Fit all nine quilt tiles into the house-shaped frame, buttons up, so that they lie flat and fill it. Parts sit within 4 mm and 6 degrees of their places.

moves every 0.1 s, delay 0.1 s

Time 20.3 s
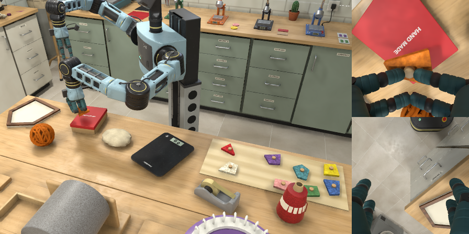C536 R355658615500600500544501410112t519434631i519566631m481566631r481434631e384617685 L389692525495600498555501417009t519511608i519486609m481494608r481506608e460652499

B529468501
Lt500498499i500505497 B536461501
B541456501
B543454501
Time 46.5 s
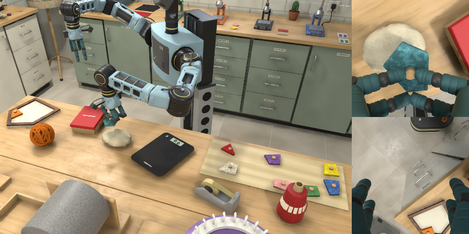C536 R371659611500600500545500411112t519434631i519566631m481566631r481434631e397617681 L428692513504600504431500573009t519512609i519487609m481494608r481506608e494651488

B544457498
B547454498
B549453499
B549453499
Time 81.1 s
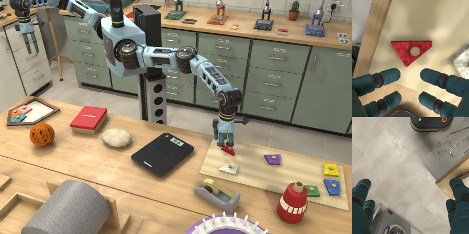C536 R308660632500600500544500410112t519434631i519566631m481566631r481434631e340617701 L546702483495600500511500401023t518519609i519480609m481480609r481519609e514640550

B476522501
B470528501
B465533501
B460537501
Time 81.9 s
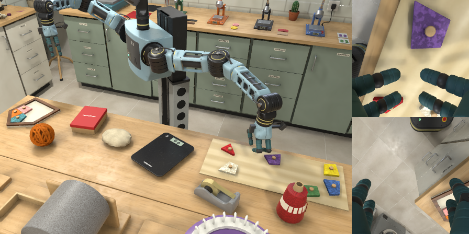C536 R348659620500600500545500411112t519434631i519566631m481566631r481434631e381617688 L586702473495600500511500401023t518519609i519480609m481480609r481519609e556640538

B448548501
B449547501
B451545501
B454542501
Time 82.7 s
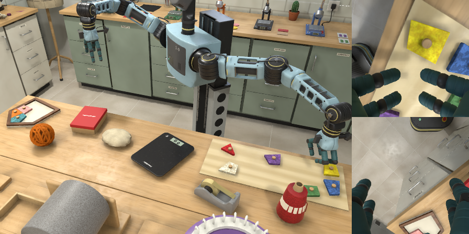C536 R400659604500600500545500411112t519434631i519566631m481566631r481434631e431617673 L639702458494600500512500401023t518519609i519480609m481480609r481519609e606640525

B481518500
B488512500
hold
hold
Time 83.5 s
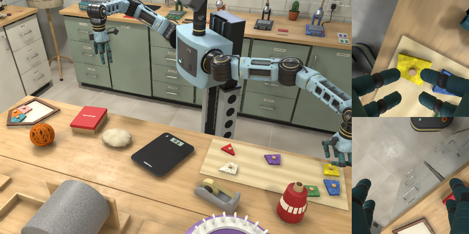C536 R408659602500600500545500411112t519434631i519566631m481566631r481434631e438617671 L648702456495600500512500401023t518519609i519480609m481480609r481519609e614640522

hold
hold
hold
L498493501500499500500
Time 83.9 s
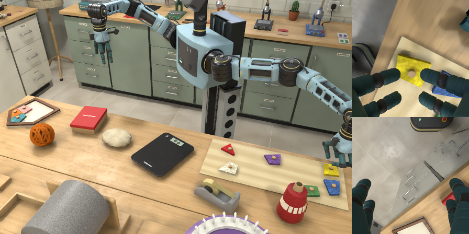C536 R409659602500600500545500411112t519434631i519566631m481566631r481434631e438617671 L648702456495600500512500401023t518519609i519480609m481480609r481519609e614640522

L495490499500498500500
L487494498500496500500
L481503497499495500500
L484510498499495500500
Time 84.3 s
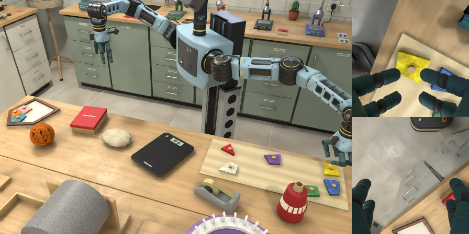C536 R409659601500600500545500411112t519434631i519566631m481566631r481434631e438617671 L646700455495600500515500401023t518519609i519480609m481480609r481519609e614639524

L491511499
L497508500
hold
hold
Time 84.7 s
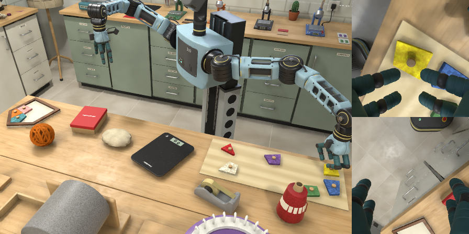C536 R409659601500600500545500411112t519434631i519566631m481566631r481434631e438617671 L642704455495600499518500402023t518519609i519480609m481480609r481519609e614639524

hold
L500499501
hold
L500502501
L500508500
L500514500
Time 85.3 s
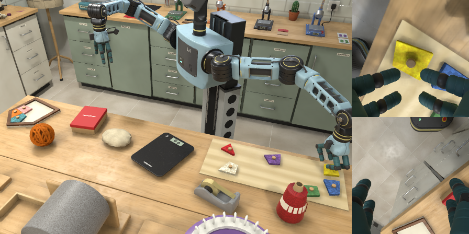C536 R409659602500600500545500411112t519434631i519566631m481566631r481434631e438617671 L642704454495600499518500402023t518519609i519480609m481480609r481519609e614640524

L500517500
L500516501
L500513501
L500508501
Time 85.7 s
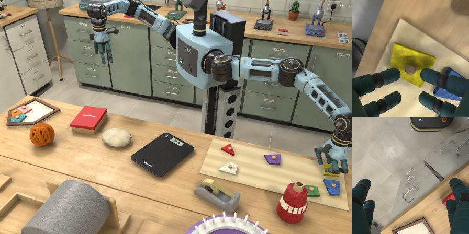C536 R409659601500600500545500411112t519434631i519566631m481566631r481434631e438617671 L642710454495600499518500402023t518519609i519480609m481480609r481519609e614642524

L500504502
Li500500501
Lt500501501
hold
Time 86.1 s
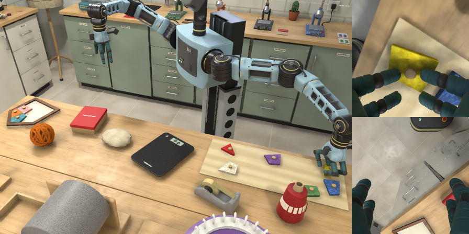C536 R409659602500600500545500411112t519434631i519566631m481566631r481434631e438617671 L642711454495600499518500402022t518519608i519481608m481480609r481519609e614643524

hold
Lt500496501i500504501m500505500r500495500
hold
Lt500496501i500504501m500505500r500495500
Lt500496500i500504500m500505500r500495500
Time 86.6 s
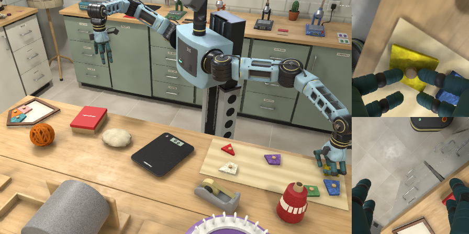C536 R409659602500600500545500411112t519434631i519566631m481566631r481434631e438617671 L642711454495600499518500402015t518516609i519485608m481485609r481515609e614643524

Lt500496500i500504500m500505500r500495500
Li500504501m500505500r500495500
Lt500501501i500499501m500505500r500495500
Lm500505500r500495500
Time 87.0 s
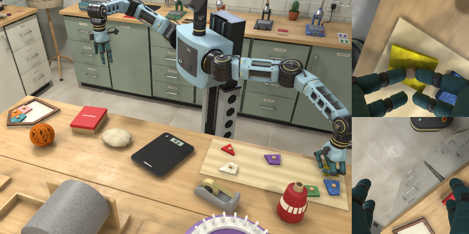C536 R409659602500600500545500411112t519434631i519566631m481566631r481434631e438617671 L642711454495600499518500402010t518513609i519487609m481490609r481509609e614643524

Lm500505500r500495500
Lt500499500i500501500m500500499r500500499
Lt500498499i500503499m500502498r500499498
Li500504498m500503497r500498497
Lt500497499r500497498
Lt500498499
hold
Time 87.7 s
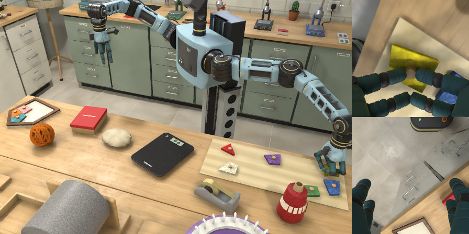C536 R409659602500600500545500411112t519434631i519566631m481566631r481434631e438617671 L642711454495600499518500402009t518513608i519488608m481494608r481506608e614643524

hold
L500496501
L500489500
L499477500500501500500
L496465499500502500500
L484458495500506500500
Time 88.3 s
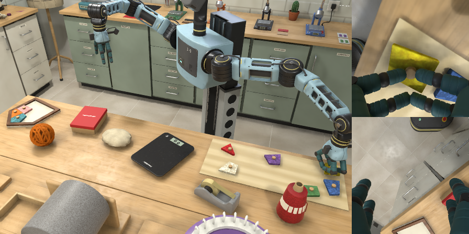C536 R409659601500600500545500411112t519434631i519566631m481566631r481434631e438617671 L642707454495600499518500402010t518513608i519488608m481494608r481506608e614640524

L465457488500513500500e497482499
L445464485500523500500
L429476486500531500500
L420488493501537501500
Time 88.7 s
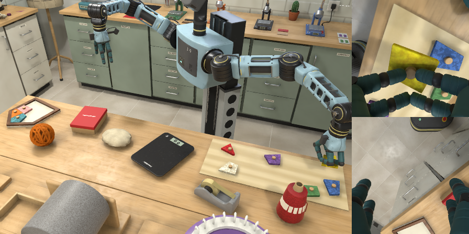C536 R409659602500600500545500411112t519434631i519566631m481566631r481434631e438617671 L630694450496600500501500400010t518513608i519488608m481494608r481506608e613633524

L415495501501540501500
L414498509500542501500e500498502
L414499515500544501500e500500501
L416500520500545502500e500503498
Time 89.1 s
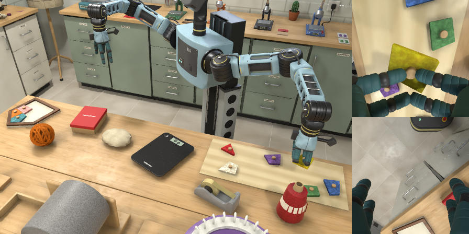C536 R409659601500600500545500411112t519434631i519566631m481566631r481434631e438617671 L602692450497600502457501410010t518513608i519488608m481494608r481506608e613631525

L417500524501545502500e499502495
L419500528501545502500e497502490
L420499530501545501500e495504484
L422499533501546501500
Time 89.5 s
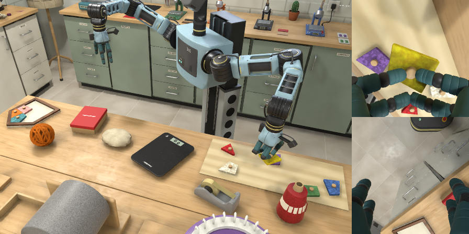C536 R409659601500600500545500411112t519434631i519566631m481566631r481434631e438617671 L575692458498600504418501443010t518513608i519488608m481494608r481506608e612632522

L423499534501546501500
L425500536501546501500
L426500537501546502500
L427500539501546502500e477512458
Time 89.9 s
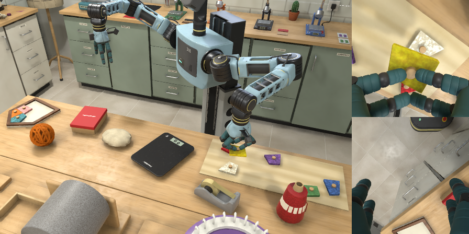C536 R409659602500600500545500411112t519434631i519566631m481566631r481434631e438617671 L550692468501600505400502492010t518513608i519488608m481494608r481506608e607633512

L427500540501546502500e471516453
L428500541500546501500
L429500541500545501500
L430500543501545501500
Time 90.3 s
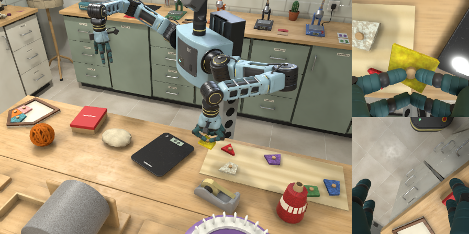C536 R409659602500600500545500411112t519434631i519566631m481566631r481434631e438617671 L526692481504600504410501543010t518513608i519488608m481494608r481506608e595638496

L430499544501545501500
L431499546501545501500
L432499547501544501500
L433500550501544501500
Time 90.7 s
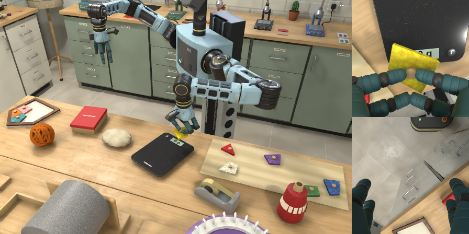C536 R409659601500600500545500411112t519434631i519566631m481566631r481434631e438617671 L502692495506600503443501582010t518513608i519488608m481494608r481506608e570648480

L434499551501543502500e405527489
L437499552500541502500e409518499
L441499550500538502500e419506506
L449499545500534501500e430494511
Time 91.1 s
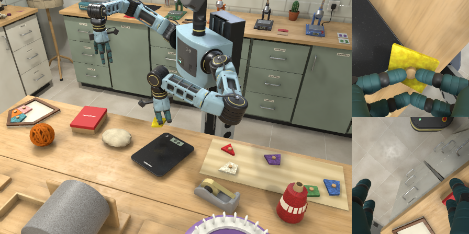C536 R409659602500600500545500411112t519434631i519566631m481566631r481434631e438617671 L481692511506600501488500599010t518513608i519488608m481494608r481506608e540656478

L458499538500528501500e445487512
L469500528500521501500e460484511
L479500519500515501500e473488509
L488499511e487491504
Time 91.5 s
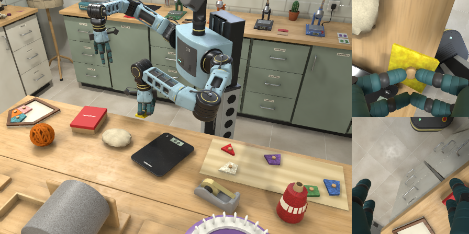C536 R408659602500600500545500411112t519434631i519566631m481566631r481434631e438617671 L467692523507600499519500598010t518513608i519488608m481494608r481506608e524652482

L494499505500504502500
hold
hold
hold
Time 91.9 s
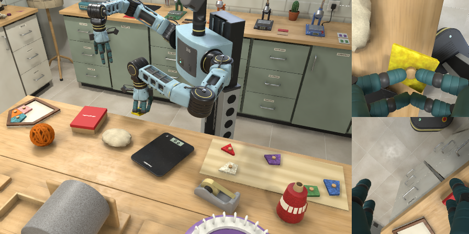C536 R409659602500600500545500411112t519434631i519566631m481566631r481434631e438617671 L464692525505600498525500597010t518513608i519488608m481494608r481506608e523650482

hold
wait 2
L502500499
hold
hold
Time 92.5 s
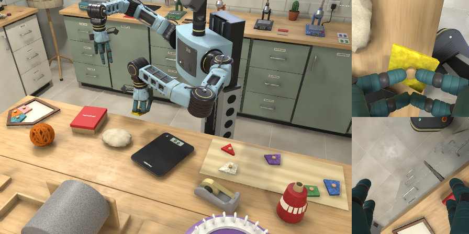C536 R409659602500600500545500411112t519434631i519566631m481566631r481434631e438617671 L464692525505600498525500597010t518513608i519488608m481494608r481506608e523650482

hold
hold
B502498500
B507494500
B513487500
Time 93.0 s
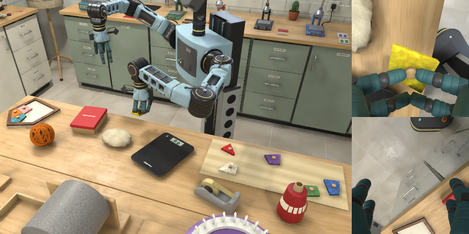C536 R408659602500600500545500411112t519434631i519566631m481566631r481434631e436617672 L463692525505600499524500597010t518513608i519488608m481494608r481506608e522650483

B521479499
L498500502500500499500 B528472499
B534467499
B539462499
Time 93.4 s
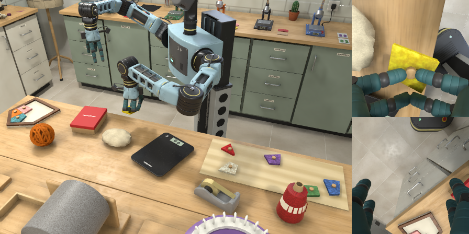C536 R392659607500600500545500411112t519434631i519566631m481566631r481434631e422617676 L448692530505600499525500597010t518513608i519488608m481494608r481506608e506650487

B543458499
B547455499
B549452499
B550451499
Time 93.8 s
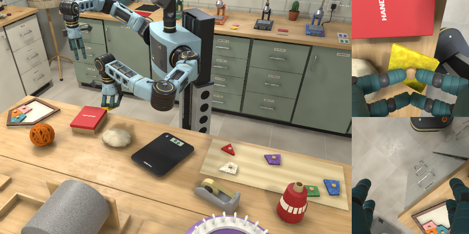C536 R367659615500600500545500411112t519434631i519566631m481566631r481434631e396617685 L422692538505600499525500597010t518513608i519488608m481494608r481506608e480650495

B550451499
B549453499
B546455499
B542458499
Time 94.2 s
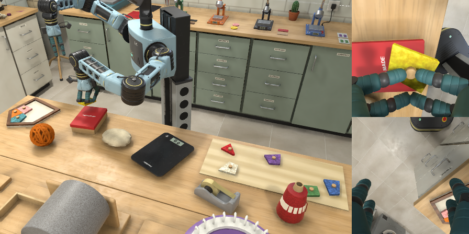C536 R338659625500600500545500411112t519434631i519566631m481566631r481434631e369617694 L394692547506600499525500597010t518513608i519488608m481494608r481506608e452650504

B538462499
B533468499
B527474500
B520480500
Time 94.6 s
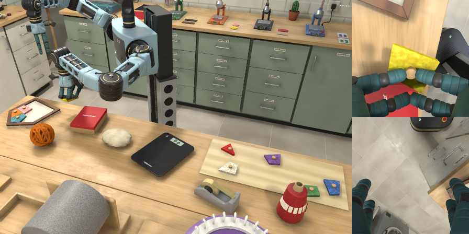C536 R319660632501600500544500410112t519434631i519566631m481566631r481434631e350617701 L374692554506600498526500597010t518513608i519488608m481494608r481506608e433650510

B513487500
B506494500
hold
hold
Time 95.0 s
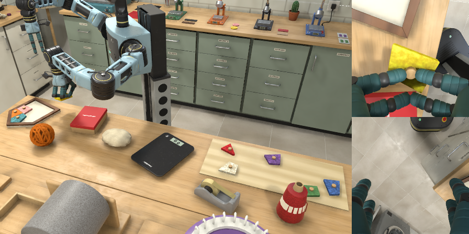C536 R315659633500600500544500410112t519434631i519566631m481566631r481434631e345617702 L370692555505600498525500597010t518513608i519488608m481494608r481506608e429650512

hold
hold
hold
hold
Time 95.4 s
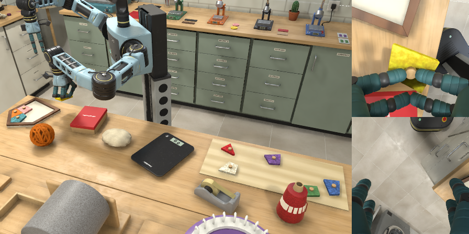C536 R315659633500600500544500410112t519434631i519566631m481566631r481434631e345617702 L370692555505600499526500597010t518513608i519488608m481494608r481506608e428650512

hold
L499505501
L495511502
L483513505
